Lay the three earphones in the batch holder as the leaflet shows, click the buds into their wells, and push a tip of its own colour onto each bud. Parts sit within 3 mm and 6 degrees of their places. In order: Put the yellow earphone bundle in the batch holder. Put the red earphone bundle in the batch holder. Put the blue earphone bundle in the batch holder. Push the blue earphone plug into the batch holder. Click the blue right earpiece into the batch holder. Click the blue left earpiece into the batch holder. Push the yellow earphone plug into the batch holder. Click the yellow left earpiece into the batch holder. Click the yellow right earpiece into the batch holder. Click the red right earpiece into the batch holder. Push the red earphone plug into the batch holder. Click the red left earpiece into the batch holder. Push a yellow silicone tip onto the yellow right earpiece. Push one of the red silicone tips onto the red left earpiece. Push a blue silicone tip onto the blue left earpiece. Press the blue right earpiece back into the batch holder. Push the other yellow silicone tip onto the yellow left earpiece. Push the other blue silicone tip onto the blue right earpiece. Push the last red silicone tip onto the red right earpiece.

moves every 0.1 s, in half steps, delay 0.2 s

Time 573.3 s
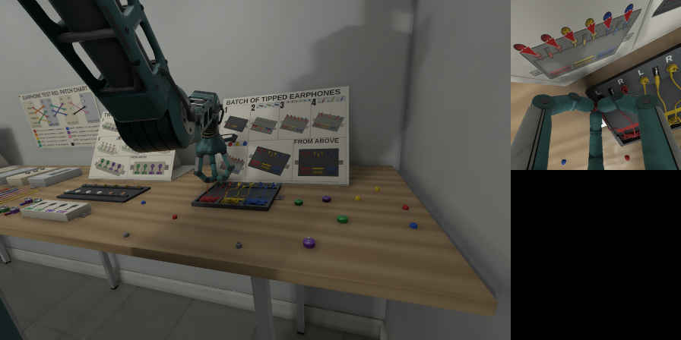C517 R463559417500600500524500403008t500487636i511506636m490506636e463503334

R500506500
R500504500
hold
hold
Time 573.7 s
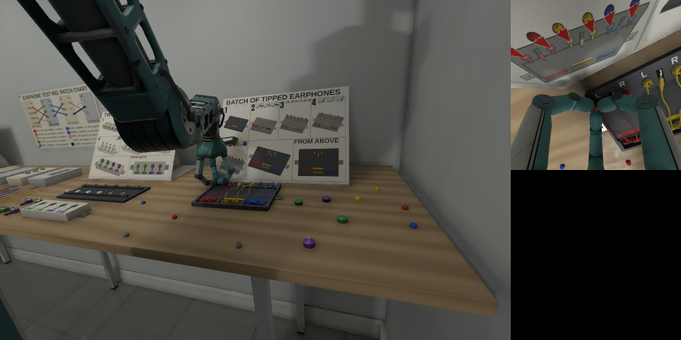C517 R463560417500600500524500403008t500487636i511506635m490506635e463503334

R500504500t500501499i498499499m501499499
Rt500500501i499500500m501500500
Rt500499500i501501500m499501500
Rt500498500i502501500m498501500
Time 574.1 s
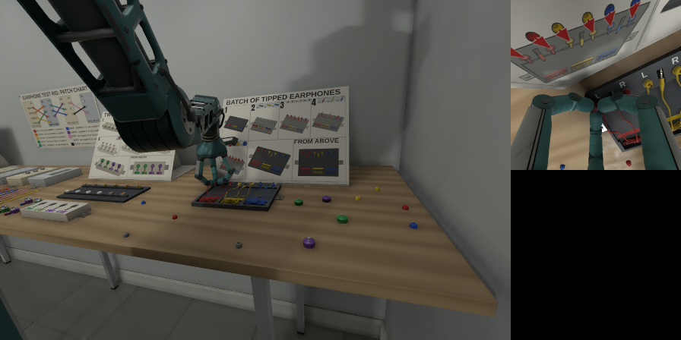C517 R463560417500600500524500403008t500488635i511506635m490506635e463503334

Rt500497500i503501500m498501500
Rt500496500i503502500m497502500
hold
hold
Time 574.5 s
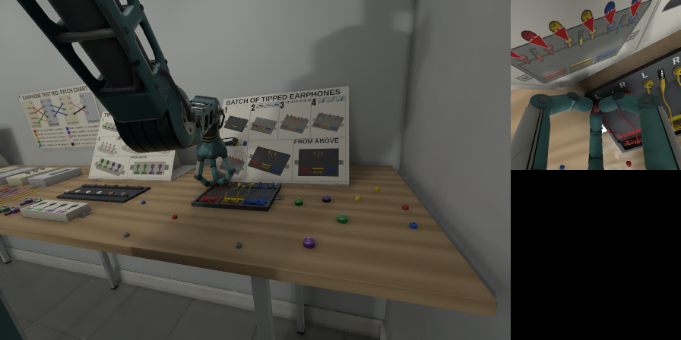C517 R463561417500600500524500403012t500485636i513507635m488507635e463503334

Ri501501501
hold
Ri501501501
hold
